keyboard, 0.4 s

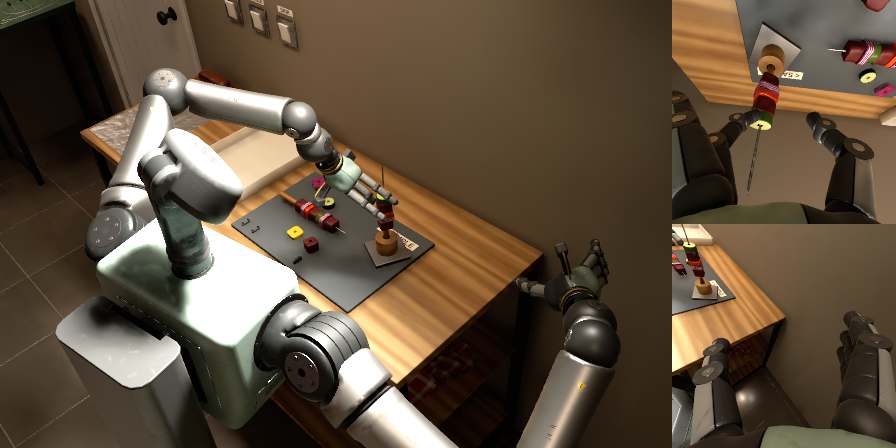R 330 932 881, 8 42 91, 94 -33 6, 126, tips 0 -75 145, 23 74 147, 0 74 147, -23 74 147. L -40 1030 1260, 35 88 31, -70 3 72, 53, tips 0 36 145, 23 -102 130, 0 -35 147, -23 -102 129. Base. Camera 1249, -6 66 75, 100 9 0

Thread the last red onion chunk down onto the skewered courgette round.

L> a68 f6 w57 k1 q12
